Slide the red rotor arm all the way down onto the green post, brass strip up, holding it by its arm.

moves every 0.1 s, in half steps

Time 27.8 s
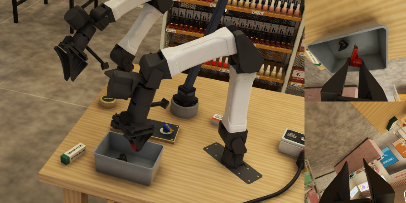C531 R446679573460554425572468439036 L502684494471595493570516431026

R592482458503464466500 L479450561516480526500
R595484461506466467500 L474480589525472536500
R596484467508466465500 L469498609533470543500
R598484473510466466500 L467508621541472542500
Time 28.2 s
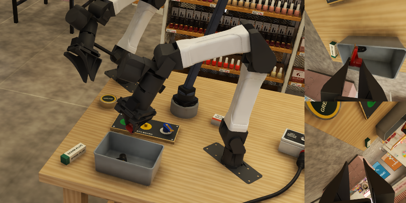C531 R464676565492561421576453455036 L497679510451587500574542448026

R599484475512466465500 L463510626549474542500
R597488474512470468500 L465508622555478537500
R587494474512474472500 L472504614556484532500
R567508470511480480500 L481500591546490524500
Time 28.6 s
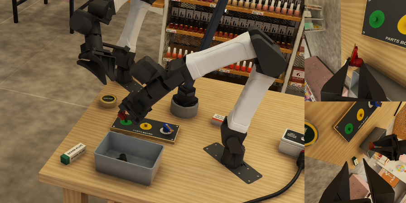C531 R482674559521565427572439467036 L490681534430569518566572480026

R545520466508488487500 L489500564532494514500
R526522474 L495498535517500507500
R513516481 L500500517508502501500
R506512491
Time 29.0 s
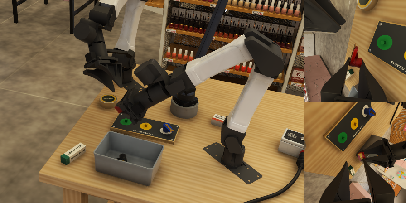C531 R488677554528566430570436469036 L489680542425561525561579493026

L502504503
hold
hold
R504506492494500502500
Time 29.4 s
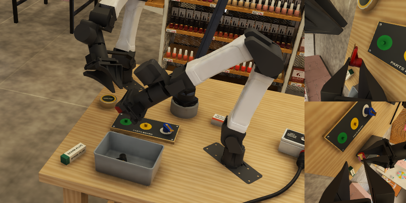C531 R488677553528565430571436469036 L489680542425561525561579493026

R510510483486502508500
R519514472476504512500
R523514462471504515500
R521514461474502511500
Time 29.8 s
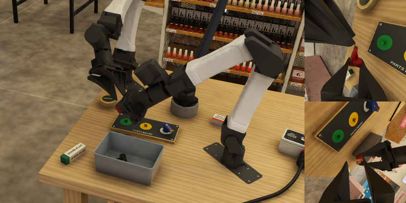C531 R491680548523558422575438476036 L489680542425561525561579493026

R518514466483502507500
R512510475491502501500
R510510483
hold
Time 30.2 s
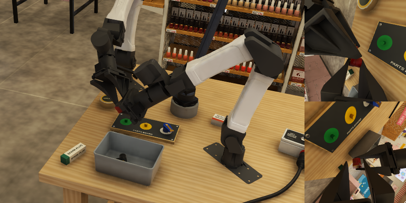C531 R494682543520552417576438480036 L489680542425561525561579493026

R503506498
hold
R500504500500500500464
hold
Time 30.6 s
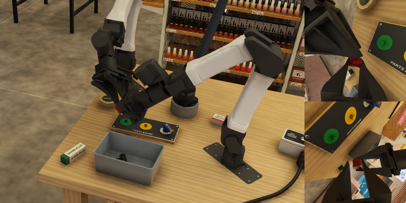C531 R494682542520551417576438481019 L489680542425561525561579493026

hold
hold
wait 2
L502504503502502499514
hold
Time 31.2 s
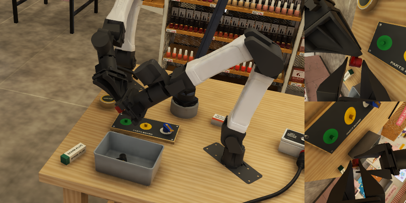C531 R494682542521551417576438481016 L489680542425561526561579493040

hold
hold
L506500501
L514496500
R501508504503500508500 L529486492503502500500
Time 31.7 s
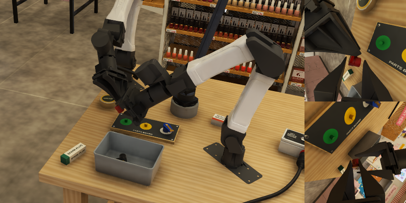C531 R494682542521551417577439481016 L490680541425561526562579493040

R502512510507496520500 L543472475508504501500
R509520523513490542500 L548470467512506504500
R514522537515484567500 L540480467512508504500
R517526542516478579500 L528494478510506500500
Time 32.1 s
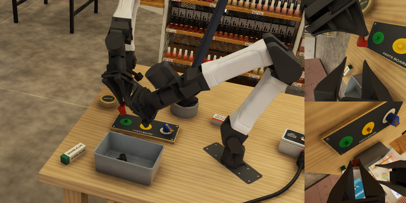C531 R497688548508565424594469483016 L498675535425557533559580497040

R511528536512480572500
R506526525506484554500 L506500498
R503518515501490529500
R502508506
